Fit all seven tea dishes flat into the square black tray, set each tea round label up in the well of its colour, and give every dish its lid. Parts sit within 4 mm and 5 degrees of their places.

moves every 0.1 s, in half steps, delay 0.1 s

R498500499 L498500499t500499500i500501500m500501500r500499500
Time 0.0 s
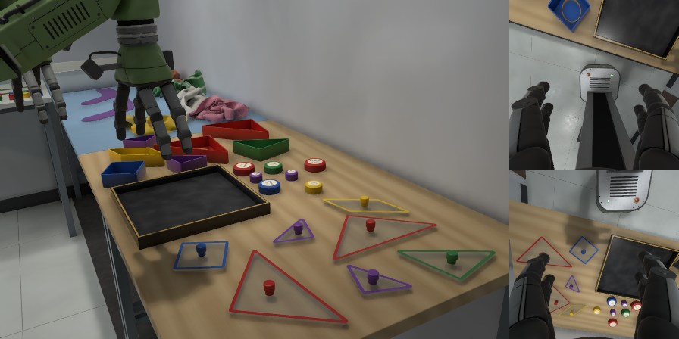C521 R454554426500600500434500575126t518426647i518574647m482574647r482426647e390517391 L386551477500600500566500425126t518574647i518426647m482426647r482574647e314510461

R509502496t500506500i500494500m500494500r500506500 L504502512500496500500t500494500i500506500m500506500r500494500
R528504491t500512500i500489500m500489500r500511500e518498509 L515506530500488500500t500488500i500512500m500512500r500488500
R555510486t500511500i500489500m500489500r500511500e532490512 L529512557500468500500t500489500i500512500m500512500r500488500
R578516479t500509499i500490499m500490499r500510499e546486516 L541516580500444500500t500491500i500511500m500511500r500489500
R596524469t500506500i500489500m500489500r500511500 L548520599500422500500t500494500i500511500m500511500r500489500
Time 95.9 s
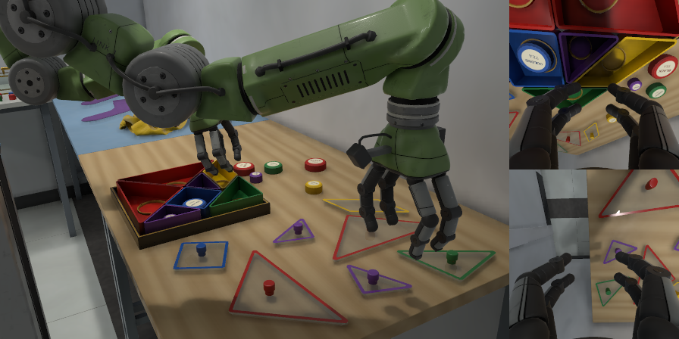C521 R544577383500600500454500589064t518460647i518540647m482540647r482460647e469527398 L478588489527596498535492593039t518527647i518472647m482472647r482527647e385538491

L535498554488594510500
L537500555485594503500
L536504557482592500500
L536512557479588496500
L533524553478582491500
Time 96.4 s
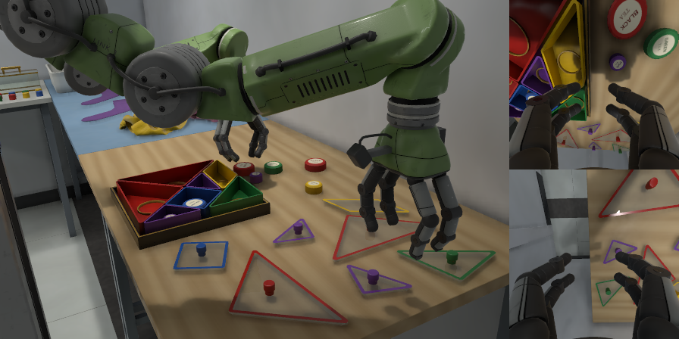C521 R544577383500600500454500589064t518460647i518540647m482540647r482460647e469527398 L488589502507596472593504537040t518528647i518472647m482472647r482528647e410534496

L525540540479566489500
L511554519486544493500
L500556504494524495500
L496548500497510496500
L496530500
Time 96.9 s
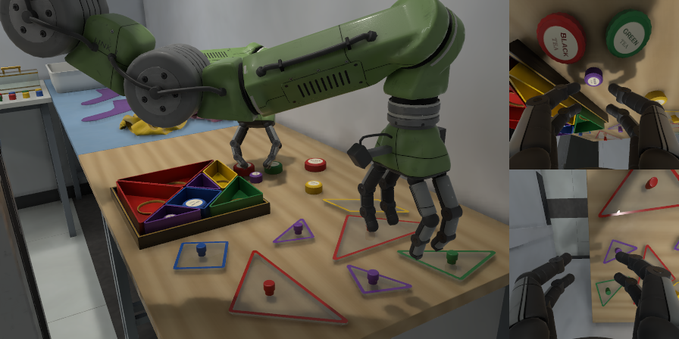C521 R544577384500600500454500589064t518460647i518540647m482540647r482460647e469527398 L493599510494590457599501487040t518528647i518472647m482472647r482528647e428530505

hold
hold
hold
hold
hold
L498502499t500494500i500506500m500505500r500494500
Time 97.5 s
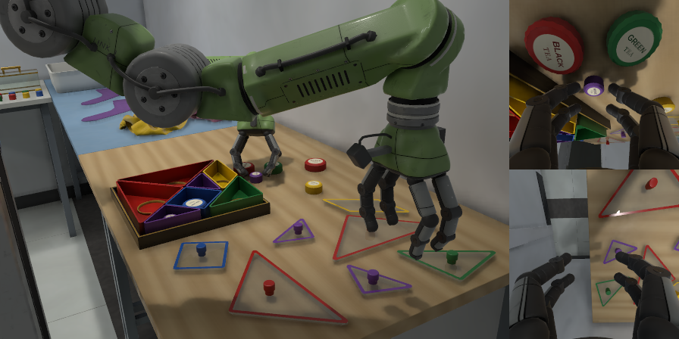C521 R544577384500600500454500589064t518460647i518540647m482540647r482460647e469527397 L493603510494590456599500486040t518528647i518472647m482472647r482528647e428531506

L498504499t500489500i500511500m500511500r500489500
L499502502t500497499i500506499m500505499r500495499
Lt500499500i500502500m500501500r500499500
Lm500504500r500497500
Lt500496499i500505499m500504499r500495499
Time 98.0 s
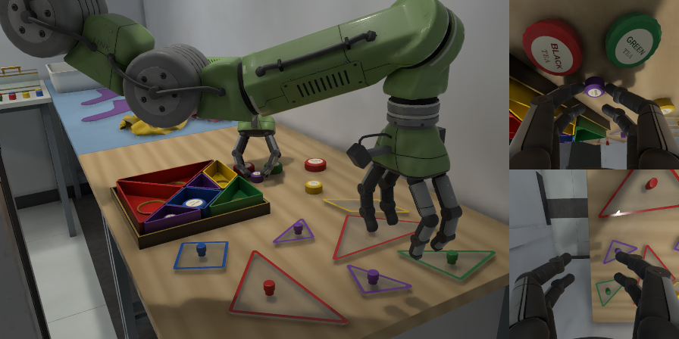C521 R544577383500600500454500589064t518460647i518540647m482540647r482460647e469527397 L493604510494590457599500486029t518523647i518478647m482478646r482521646e428531506

Lt500492498i500511497m500510497r500490497
Lt500494498i500509497m500505498r500494498
Lm500504499r500496499
L498496499t500494499i500509498
L498480499
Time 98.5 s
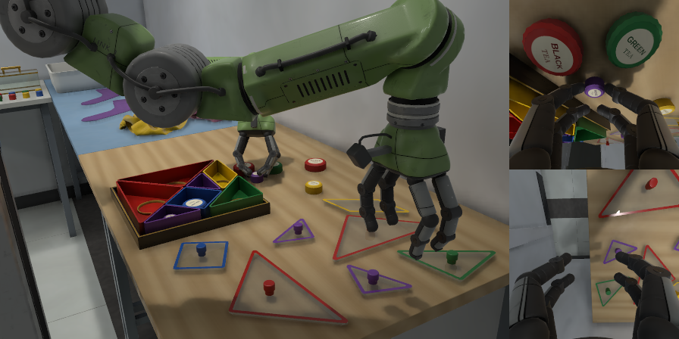C521 R544577383500600500454500589064t518460647i518540647m482540647r482460647e469527397 L493604510494590456599500486026t518521646i518479647m482487644r482512644e428531506

L496458498502502501500t500493498i500509497
L496432498503514499500i500510497m500501500r500499500
L488420492505528498500t500493497i500511496m500502499r500498499
L466432474506546496500t500492497i500513496m500504499r500496499
L441460454508560497500t500490497i500514495m500505498r500495498
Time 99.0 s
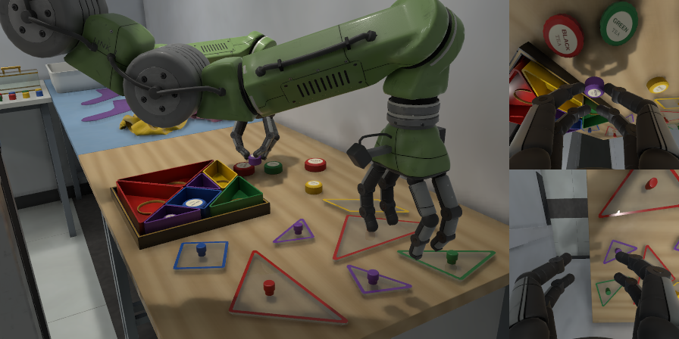C521 R544577384500600500454500589064t518460647i518540647m482540647r482460647e469527397 L492590509490591461596499473025t518521646i518479647m482488644r482511644e427528504

L426482442504568500500t500489497i500516495m500505498r500495498
L426492442501572503500t500488496i500517494m500505498r500495498
L426498442499572506500
L425502444496570507500
L425506444495562509500
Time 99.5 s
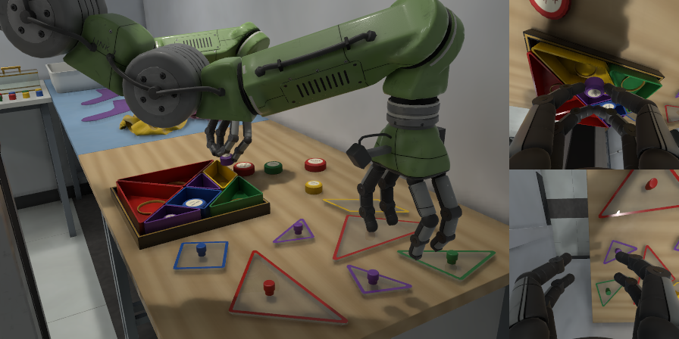C521 R544577383500600500454500589064t518460647i518540647m482540647r482460647e469527397 L474586495470592476564501423025t518520646i518480647m482493642r482506642e418523496

L432512449494550508500
L449518463495532504500
L470524480496514503500
L486518493
hold
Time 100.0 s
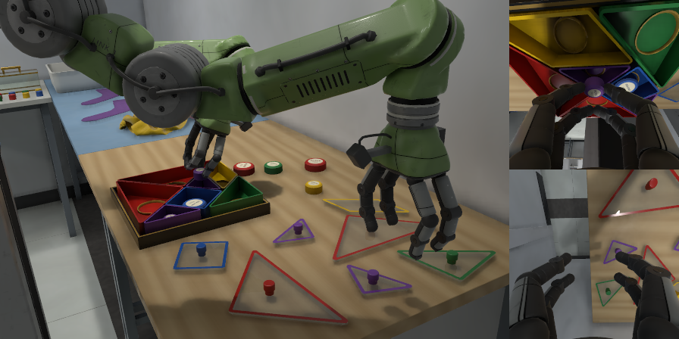C521 R544577383500600500454500589064t518460647i518540647m482540647r482460647e469527398 L461590486459590484537500407025t518520646i518480647m482493642r482506642e410522491

L497500501500500500500
hold
hold
hold
hold
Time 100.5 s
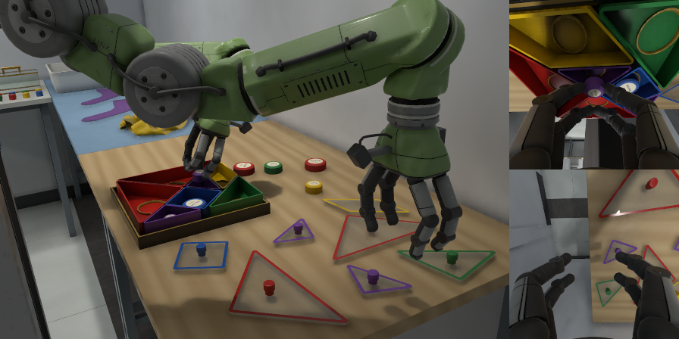C521 R544577383500600500454500589064t518460647i518540647m482540647r482460647e469527398 L460591486459590484537500407025t518520646i518480647m482493642r482506642e410523491

hold
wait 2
L497518501
L497536501497500501500
L497540501
L497530501
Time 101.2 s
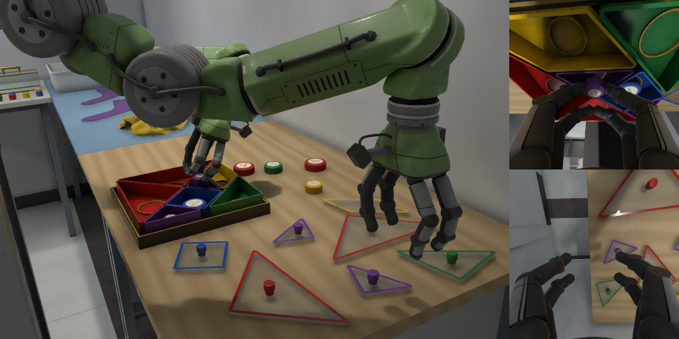C521 R544577383500600500454500589064t518460647i518540647m482540647r482460647e469527398 L460594486459590484537500407025t518520646i518480647m482493642r482506642e410525492

L497516501
hold
hold
hold
Lt500494498i500509497m500501499r500499499
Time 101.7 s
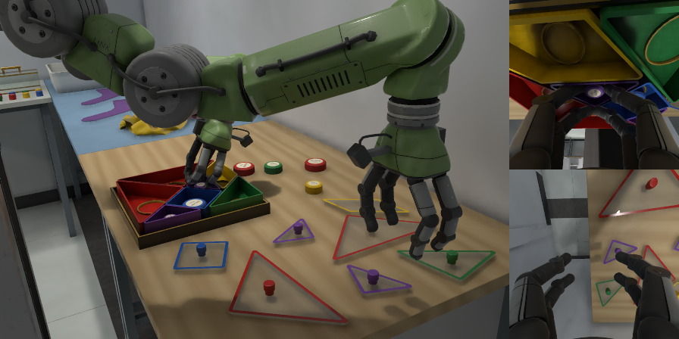C521 R544577383500600500454500589064t518460647i518540647m482540647r482460647e469527398 L460599486459589483537500407025t518520646i518480647m482493642r482506642e411527492

Lt500501500i500501500m500501500r500499500
Li500499500m500499500r500501500
Lt500501500i500498500m500498500r500502500
Lt500502500i500498500m500497500r500503500
hold
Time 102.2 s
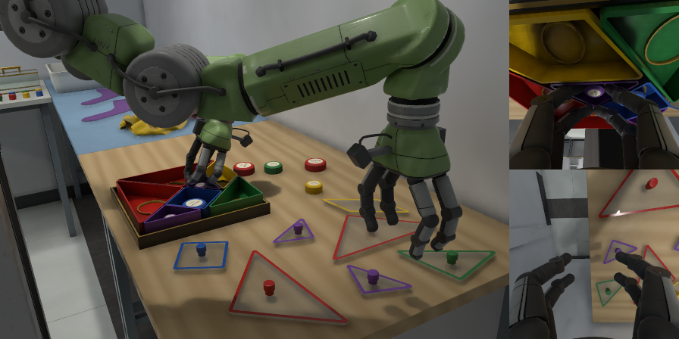C521 R544577383500600500454500589064t518460647i518540647m482540647r482460647e469527397 L460599486459590483537500407028t518522647i518478647m482491642r482508642e411527492

Lt500501500i500500499m500492502r500509502
Lt500499500
L498492499m500494502r500507502
L498476499m500495502r500506502
L497462501i500500501m500495502r500505502
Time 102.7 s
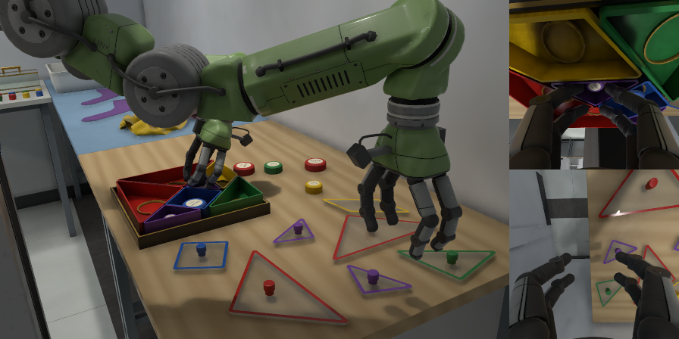C521 R544577383500600500454500589064t518460647i518540647m482540647r482460647e469527398 L460597486459589483537500407029t518523647i518477646m482483644r482517644e411526492

L497454501
L497462501m500497501r500503501
L497480501
L497494501
Lm500499500
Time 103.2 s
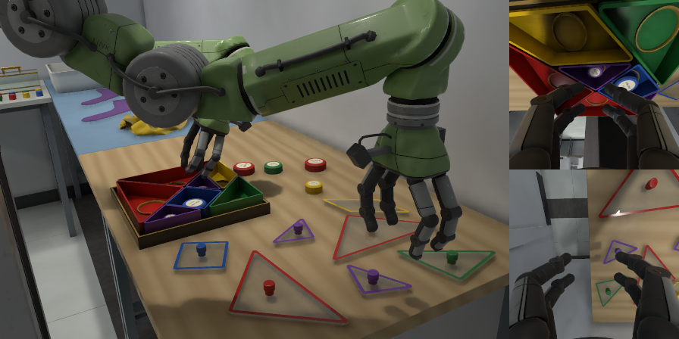C521 R544577383500600500454500589064t518460647i518540647m482540647r482460647e469527397 L460589486459590483537500407029t518523647i518477647m482479646r482522646e410522492

hold
hold
L498506499t500497500i500504500m500502500r500498500
L498514499t500495500i500506500m500504500r500495500
L496520498t500495500i500506500
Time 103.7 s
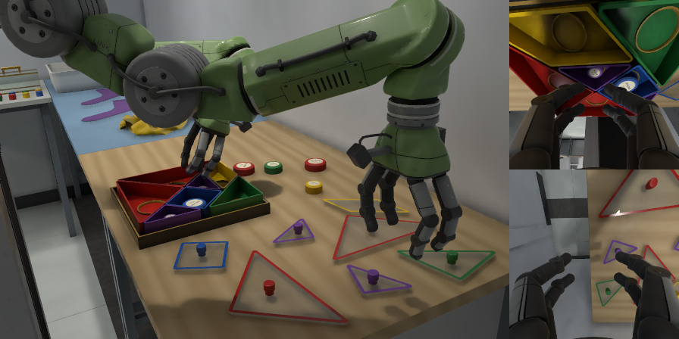C521 R544577383500600500454500589064t518460647i518540647m482540647r482460647e469527398 L460590486459589483537500407026t518521647i518479647m482479646r482521646e410522492

L496522498501502498500t500495500i500506499m500504500r500495500
L498520499t500495500i500506499m500504500r500495500
L497516501t500495500i500506500m500504500r500495500
L497512501t500495500m500504500r500495500
L497510501t500496500i500503500m500504500r500495500
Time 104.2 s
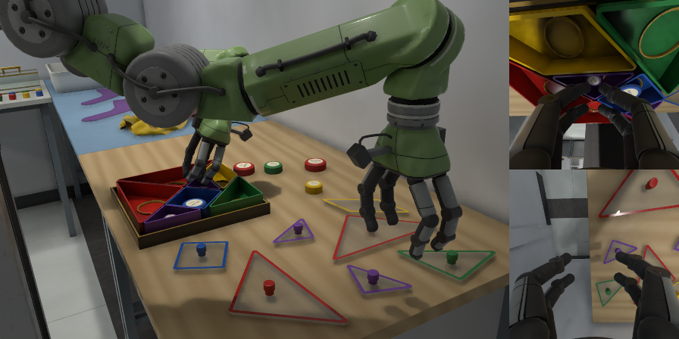C521 R544577383500600500454500589064t518460647i518540647m482540647r482460647e469527398 L460595486459590484536500407009t518513647i518488647m482485646r482514646e410525491

L497508501i500502500m500504500
L497508501i500502500m500501500r500499500
L497508501t500495498i500507497m500506498r500494497
L497506501t500499500i500501500m500502500r500499500
L497506501t500501501i500499501
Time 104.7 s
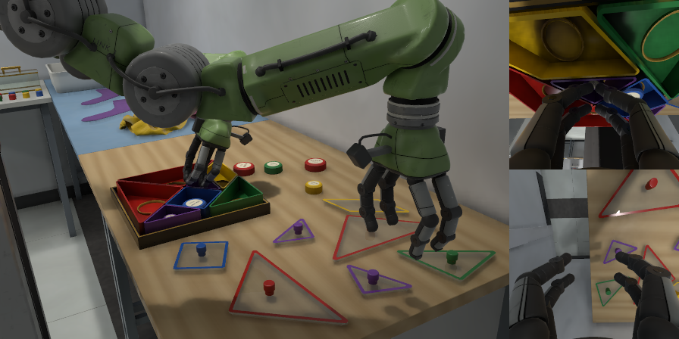C521 R544577383500600500454500589064t518460647i518540647m482540647r482460647e469527398 L460597485459590484536500407000t518508646i518493645m482490646r482508645e410526491

hold
Li500497501
L495506502t501504501i500496501r500501500
hold
L493506501t501504501i500496502
L493506501t501505502
L493506501i500496502
hold
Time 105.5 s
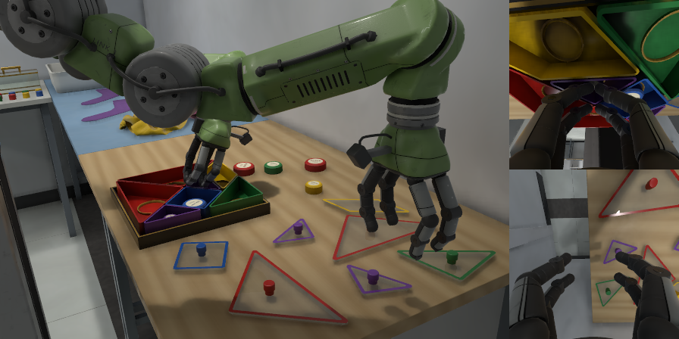C521 R544577383500600500454500589064t518460647i518540647m482540647r482460647e469527398 L460597486460590484536500407000t518508646i518492646m482490646r482510646e410526491

L493504501i500495503
L493492501t501505502
L493478501i500494503
L496462500t500501501i500498501
L497454501t499498499i500502499
L497468501t499497499
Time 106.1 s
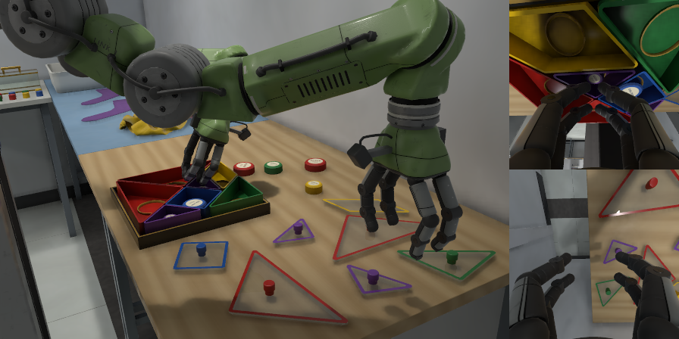C521 R544577384500600500454500589064t518460647i518540647m482540647r482460647e469527398 L460593486459590484536500407009t519513648i518487648m482490646r482510646e409524491

L497486501
Li500502499
hold
hold
hold
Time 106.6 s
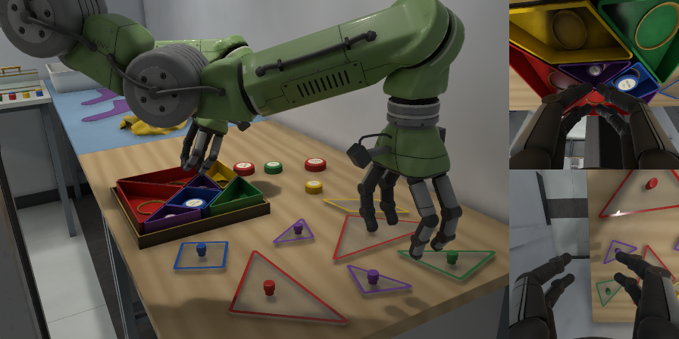C521 R544577383500600500454500589064t518460647i518540647m482540647r482460647e469527398 L460589486459590484536500407003t518510647i518490647m482490646r482510646e409522491

hold
L498506499
L500514500
L500520500
L500524500
L500522500
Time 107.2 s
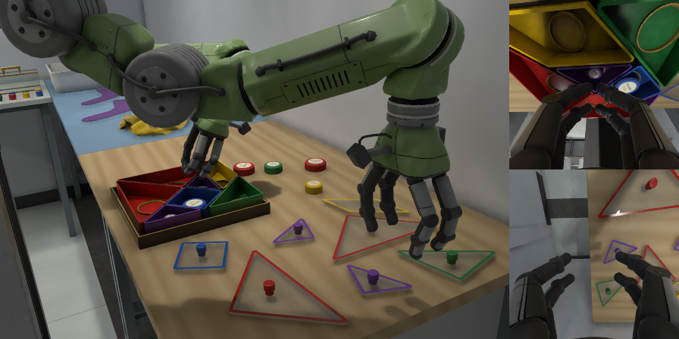C521 R544577383500600500454500589064t518460647i518540647m482540647r482460647e469527398 L460592485459590484536500407003t518510647i518490647m482490646r482510646e409523491

L499516502
L499512502
L497510501
L497508501
L497506501
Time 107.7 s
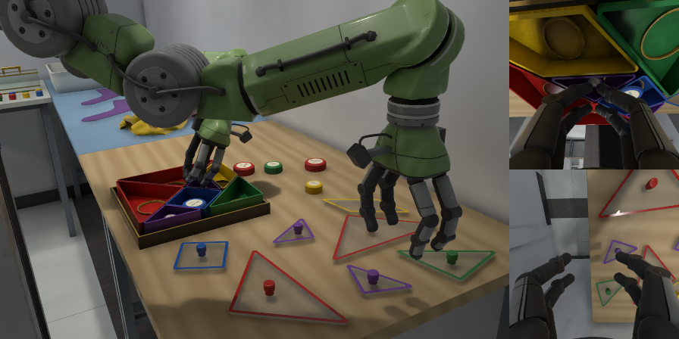C521 R544577383500600500454500589064t518460647i518540647m482540647r482460647e469527398 L460596486459590484536500407003t518510647i518490647m482490646r482510646e410526491

L497508501
L497508501
hold
hold
hold
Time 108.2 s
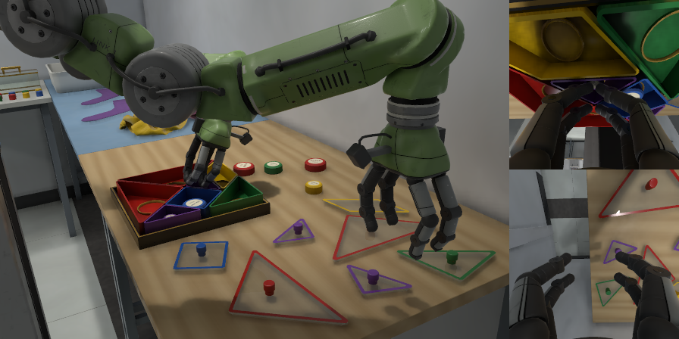C521 R544577383500600500454500589064t518460647i518540647m482540647r482460647e469527398 L460597486460590484537500407002t518509646i518491646m482490646r482510646e410526491

L495508502i500499501
hold
L493508501i500498501
Lt501501500
L491508500t501501501
hold
L492504503t501501501i500498502
L492494503i500498502
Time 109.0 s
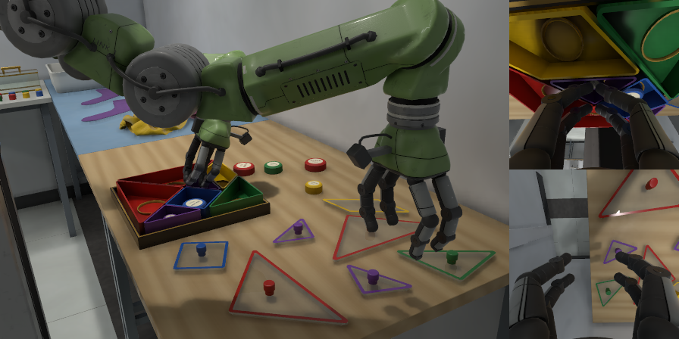C521 R544577383500600500454500589064t518460647i518540647m482540647r482460647e469527398 L460597485460590484536499407002t518509646i518491646m482490646r482510646e410526491

L493478501
L496462500
L497454501i500501499
L497468501t499500500
hold
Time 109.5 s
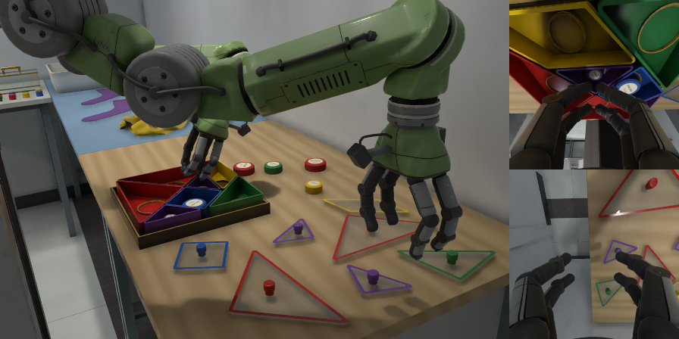C521 R544577384500600500454500589064t518460647i518540647m482540647r482460647e469527398 L460591486459590484536500407004t519510647i518490648m482490646r482510646e409523491

hold
hold
hold
hold
hold
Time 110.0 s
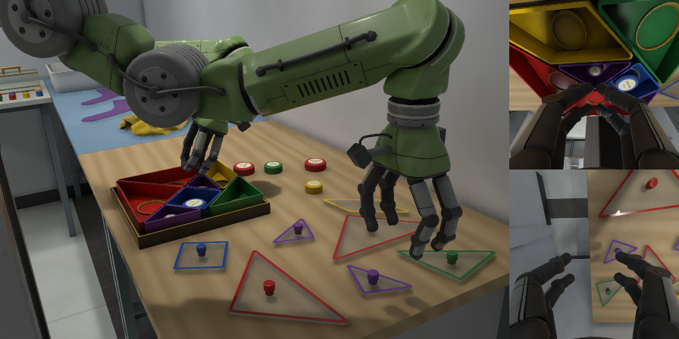C521 R544577383500600500454500589064t518460647i518540647m482540647r482460647e469527398 L460589486459590484536500407003t518510647i518491647m482490646r482510646e409522491

L508496520502498496500t500505500i500494500m500495500r500506500
L520494544504498493500t500511500i500489500m500489500r500511500
L535494572507496486500t500515500i500484500m500484500r500516500
L546496594512496477500t500517499i500482500m500482500r500518500
L555498611516494468500t500517499i500481500m500481500r500519500
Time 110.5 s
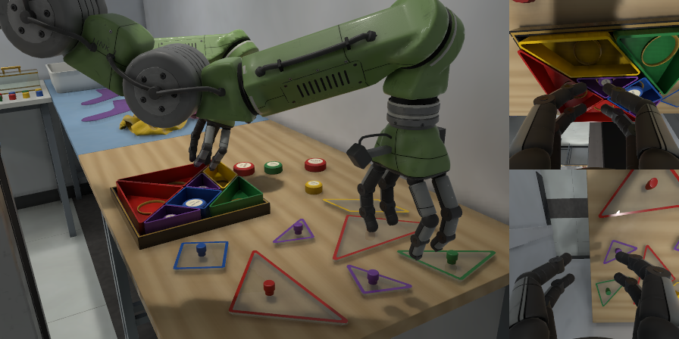C521 R544577383500600500454500589064t518460647i518540647m482540647r482460647e469527397 L465588496466593486539500408028t518523647i518479647m482478646r482522646e411522493

L560502620519492463500t500515500i500484500m500484500r500516500
Re500502500 L557516617517492462500e501512516
L552532605516494465500
L532554566511494474500
L511568526508496484500
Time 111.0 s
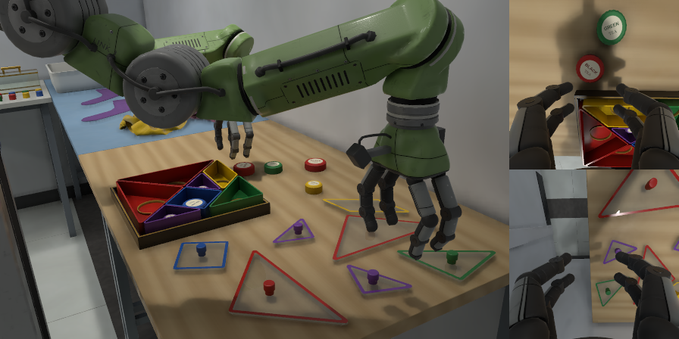C521 R544577384500600500454500589064t518460647i518540647m482540647r482460647e469527397 L481593525495600498544500410063t518540647i518460647m482460646r482540646e412525497

L499564502505500491500
L497544496
L499522497
hold
hold
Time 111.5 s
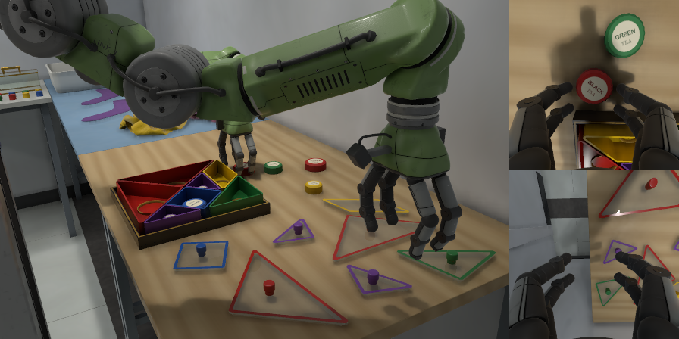C521 R544577383500600500454500589064t518460647i518540647m482540647r482460647e469527398 L482605526499600500545500411064t518540647i518460647m482460646r482540646e411530497

hold
L496502500t500494500i500506500m500506500r500494500
L496504498t500489500i500510500m500511500r500489500
Lt500496500i500506500m500506500r500494500
Lt500499500i500501500m500501500r500499500
Lm500503500r500497500
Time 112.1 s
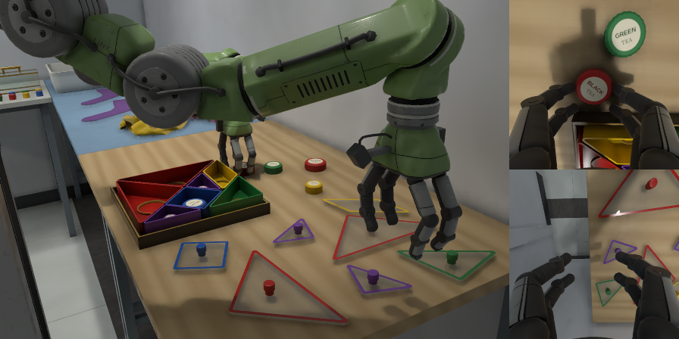C521 R544577383500600500454500589064t518460647i518540647m482540647r482460647e469527397 L481606526500600500545500411053t518534647i518465647m482467646r482533647e411531497

Lt500493499i500507499m500507499r500493499
Lt500489497i500514497m500514497r500486497
Lt500486497i500519496m500516496r500484496
hold
L497494501t500486497i500521495m500508498r500492498
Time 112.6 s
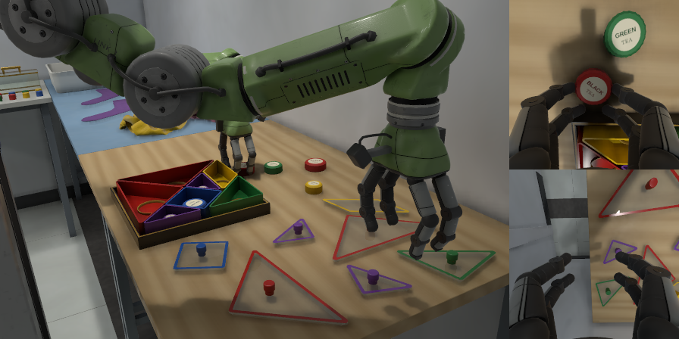C521 R544577384500600500454500589064t518460647i518540647m482540647r482460647e469527397 L481606526500600500545500411050t518532646i518466647m482481643r482519643e411531497

L497476501t500488497i500517496m500501500r500499500
L496454498t500491499i500514498m500495502r500504502
L496430491t500493499i500511498m500492503r500508503
L490416475t500494500i500508499m500491503r500509503
L479434435t500495499i500507499m500493501r500507501
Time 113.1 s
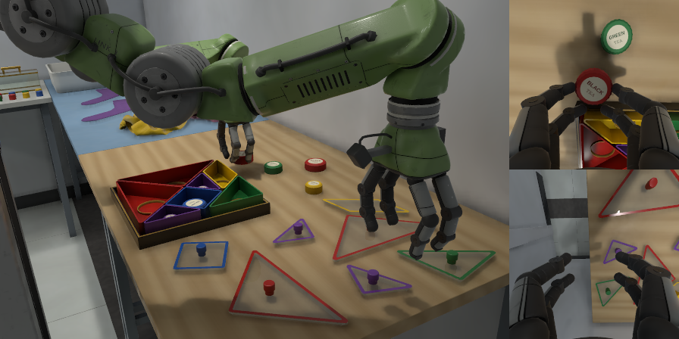C521 R544577384500600500454500589064t518460647i518540647m482540647r482460647e469527397 L481595525500600500545500411050t518532647i518466647m482480645r482520645e409528496

L465464397500500500500t500496499i500506499m500495501r500505501
L458488375r500504500
L457496370t500493499i500510499m500502500r500498500
L454500371t500489498i500516497m500508498r500492498
L449502372t500486496i500520495m500513496r500487496
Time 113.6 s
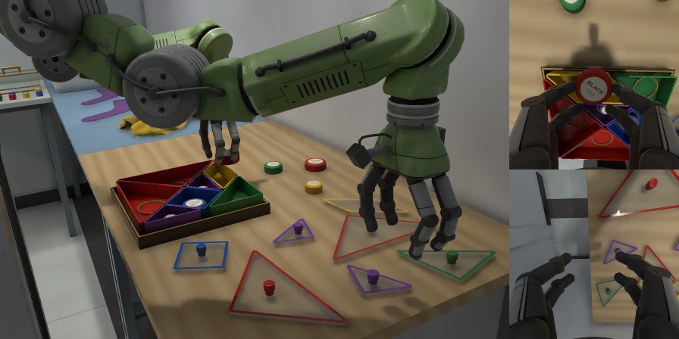C521 R544577383500600500454500589064t518460647i518540647m482540647r482460647e469527397 L472588497501600501545501411051t518533647i518466647m482475646r482525646e396527491

L437502382t500487497i500519496m500509497r500491497
L421502395t500490498i500515497m500501500r500499500
L398502423t500493499i500511498m500494502r500506502e428506535
Re500494500 L380502454t500494499i500509498m500491502r500509502e415514548
L378506487497502501500t500495499i500507499m500492502r500508502
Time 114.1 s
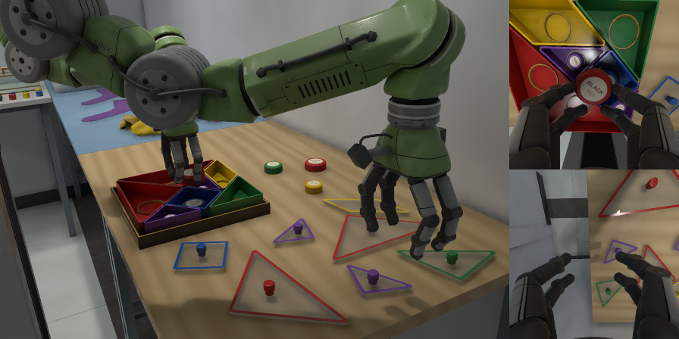C521 R544577383500600500454500589064t518460647i518540647m482540647r482460647e469528398 L453588471501600501545501411050t518532647i518466647m482481644r482519644e382527495

L391508507t500496499i500506499m500494501r500506501
L420520511t500494499i500510499m500499501r500501501
L454524506t500490498i500514497m500505499r500495499
L481518502t500486497i500519496m500511497r500489497
Lt500487497m500509497
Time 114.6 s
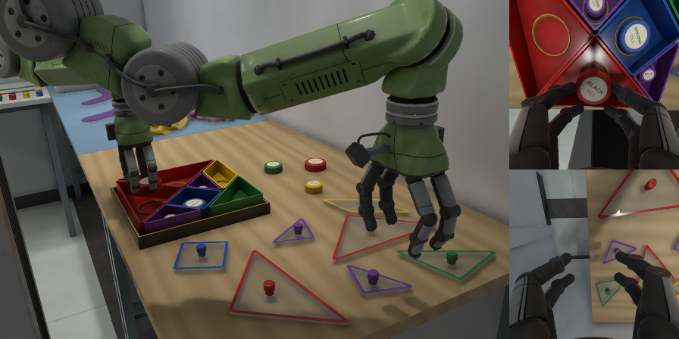C521 R544577384500600500454500589064t518460647i518540647m482540647r482460647e469527398 L432592472501600500544500410050t518532647i518466647m482478645r482522645e364526507

Lt500489498i500516497m500503499r500497499
Lt500492499i500512498m500496502r500504502
Lt500494499i500510499m500492503r500508503
Lt500495499i500508499m500492502r500508502
Lt500495499i500506499m500493501r500507501
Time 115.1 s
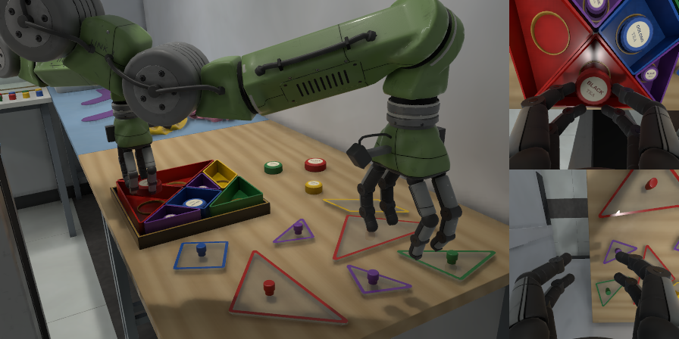C521 R544577384500600500454500589064t518460647i518540647m482540647r482460647e469527398 L432592472500600500544500410051t518532647i518466647m482479645r482521645e364526507

Lt500496499i500506499
Lt500495499i500507499m500498500r500502500
Lt500492498i500513498m500504499r500496499
L498502499t500488497i500518496m500510497r500490497
L500516500t500487497i500520495m500511497r500489497
